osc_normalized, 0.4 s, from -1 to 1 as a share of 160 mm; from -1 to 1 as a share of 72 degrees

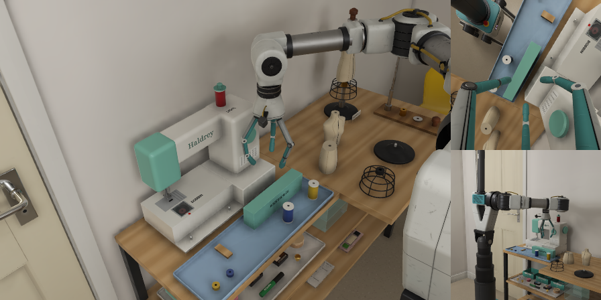R 519 -194 911, 0 0 -100, 100 -3 0, 74, tips 0 -44 200, 38 21 200, -38 22 200. Base. Camera -27 497 1592, 58 -56 -59, -72 -69 -6

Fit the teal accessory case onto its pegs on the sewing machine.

[-0.034, 0.006, -0.293, -0.001, 0.004, 0.011, 0.14, 0.000, 0.000, 0.000, 0.000, 0.000, 0.000, 0.000, 0.000, 0.000, 0.000, 0.000, 0.000]
